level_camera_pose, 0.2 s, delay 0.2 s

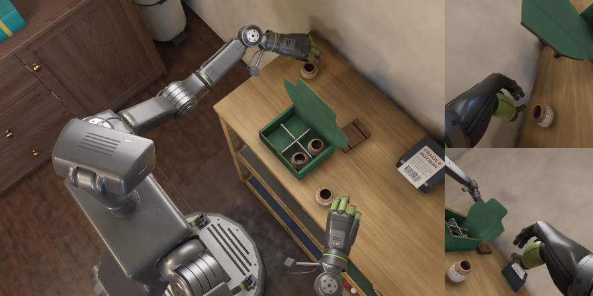R 140 1263 327, 33 64 70, 7 -75 65, 16, tips 15 31 124, 23 63 125, 6 63 125, -10 40 66, -21 39 60. L 94 1355 837, 50 85 15, -83 44 34, 16, tips 15 -31 124, 24 -62 125, 6 -62 125, -10 -40 66, -21 -39 60. Base. Camera 1450, -13 92 37, 99 14 0
R535816332533564570507425565016t500500500i500500500m500500500r500500500l500500500 L523839459550585515417544534016t500500500i500500500m500500500r500500500l500500500 B500500500

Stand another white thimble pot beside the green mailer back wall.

R535815332533563570508424565017 L525843459551585516417544533016
